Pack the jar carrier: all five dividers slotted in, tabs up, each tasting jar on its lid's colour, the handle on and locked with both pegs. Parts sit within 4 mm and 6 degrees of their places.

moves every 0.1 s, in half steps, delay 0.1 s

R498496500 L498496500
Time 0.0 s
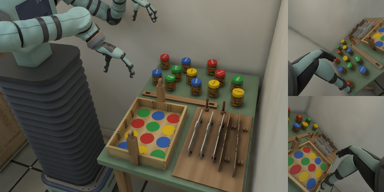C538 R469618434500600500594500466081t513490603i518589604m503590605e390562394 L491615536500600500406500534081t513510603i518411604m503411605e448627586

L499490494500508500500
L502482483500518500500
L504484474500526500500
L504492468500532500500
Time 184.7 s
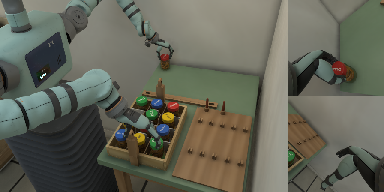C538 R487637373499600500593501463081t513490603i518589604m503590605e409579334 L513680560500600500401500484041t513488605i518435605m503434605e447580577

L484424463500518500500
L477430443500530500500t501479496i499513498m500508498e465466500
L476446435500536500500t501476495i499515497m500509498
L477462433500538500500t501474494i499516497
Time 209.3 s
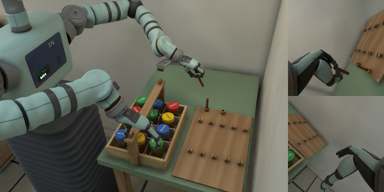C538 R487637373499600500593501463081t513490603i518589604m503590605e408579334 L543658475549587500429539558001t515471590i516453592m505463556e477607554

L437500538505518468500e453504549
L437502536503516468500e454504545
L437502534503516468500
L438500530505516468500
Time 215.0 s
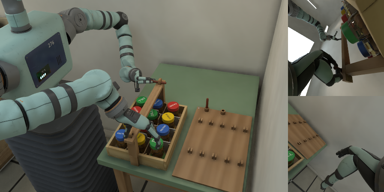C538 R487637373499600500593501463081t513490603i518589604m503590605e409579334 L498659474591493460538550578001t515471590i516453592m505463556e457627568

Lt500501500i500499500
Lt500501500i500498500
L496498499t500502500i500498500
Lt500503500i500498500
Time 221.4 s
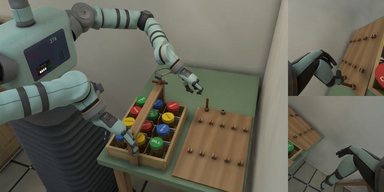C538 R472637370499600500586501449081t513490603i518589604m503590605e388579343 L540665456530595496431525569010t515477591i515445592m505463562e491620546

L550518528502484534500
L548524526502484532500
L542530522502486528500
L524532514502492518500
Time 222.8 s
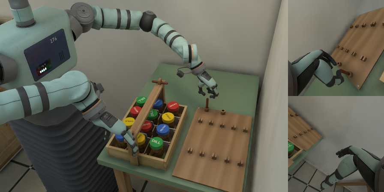C538 R472637370499600500586501449081t513490603i518589604m503590605e388579343 L553677464500600500419500558010t515477591i515445592m505463562e494618539

L502522502
L500536502t500497500i500503500
L498528500t500495500i501505500
L496512500i501505500
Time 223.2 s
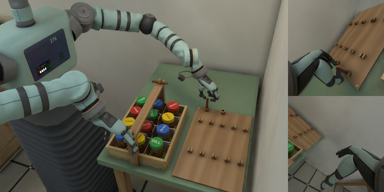C538 R472637370499600500586501449081t513490603i518589604m503590605e388579343 L554683464500600500419500559008t515475591i515446592m505463562e494621537

Li501505500
hold
L498496500t500499500
Lt500502499i500501499
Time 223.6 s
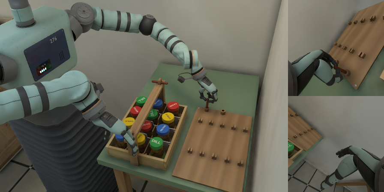C538 R472637370499600500586501449081t513490603i518589604m503590605e388579343 L554684464500600500419500558002t515472591i516451592m505463562e494622537

Lt500501499i500503498m500500498
Lm500500497
Lt500498499i500503499
Lm500500497
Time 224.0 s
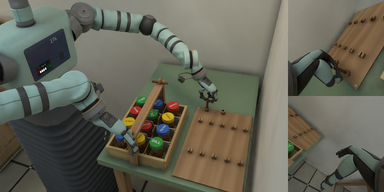C538 R472637370499600500586501449081t513490603i518589604m503590605e388579343 L554684464500600500419500558003t514473590i516453591m506463560e494622537

hold
hold
L498478502
L498458502
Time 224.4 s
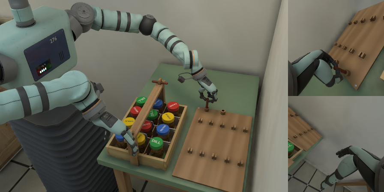C538 R472637370499600500586501449081t513490603i518589604m503590605e388579343 L554684464500600500419500558002t514473590i516454591m506463558e494622537

L496454500
L492456498500502498500
L484434492502506494500
L470414482506512488500
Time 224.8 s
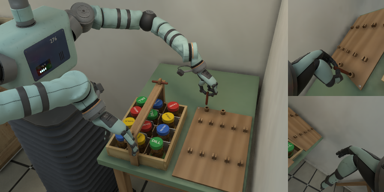C538 R472637370499600500586501449081t513490603i518589604m503590605e388579343 L553673464501600500420501559002t514473590i516454591m506463558e494618539

L454420472510518482500
L444436464514520478500
L440454460514522476500t500497499i500502499m500500499
L440468460514524476500
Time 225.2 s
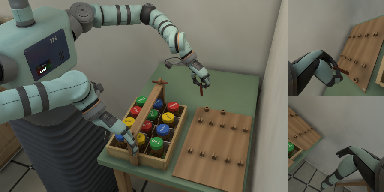C538 R472637370499600500586501449081t513490603i518589604m503590605e388579343 L544658457517598508429507570002t514473590i516454591m506463558e495611541

L440476462514524476500t501497499i501503499m500500499
L440482462514524476500m500500499
L438488462514522476500e508502470
L438490462514522476500i500503499
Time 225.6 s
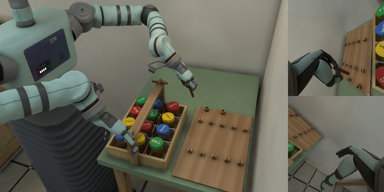C538 R472637370499600500586501449081t513490603i518589604m503590605e388579343 L531653448537592513445510583001t515472590i516454591m506463556e496611537

L440494462514524476500
L440496462514524476500
L440498462514524476500
L440500464514522476500
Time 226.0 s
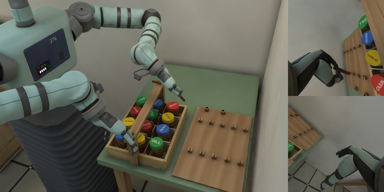C538 R472637370499600500586501449081t513490603i518589604m503590605e388579344 L519652440556581514463510592001t515473590i516454592m506463556e498613529

L440500464514522476500
L440498464514524476500
L440500466514524476500
L440502468514524476500e498508450
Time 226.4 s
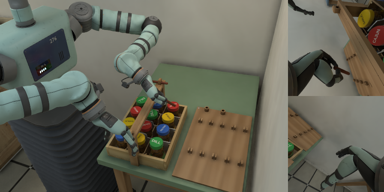C538 R472637370499600500586501449081t513490603i518589604m503590605e388579344 L506652431573568511481504598001t515473590i516454592m506463556e498617519

L440500468514522476500
L438498468514522476500
L438500470514524476500
L438500474514524474500
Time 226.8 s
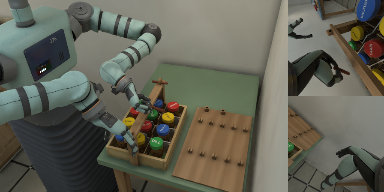C538 R472637370499600500586501449081t513490603i518589604m503590605e388579344 L494652423585552504499495600001t515473590i516454592m506463556e497620507

L436500476514524474500e488506448
L436502478514524476500e486502448
L436500480514522476500e484504450
L436500482514522476500
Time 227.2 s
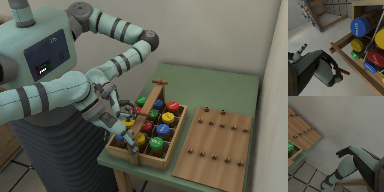C538 R472637370499600500586501449081t513490603i518589604m503590605e388579343 L480652417594534492515483597001t515473590i516454592m506463556e494622496

L434500484514524476500
L432500488514524476500
L432502492514524476500
L432502494514522476500e474502454
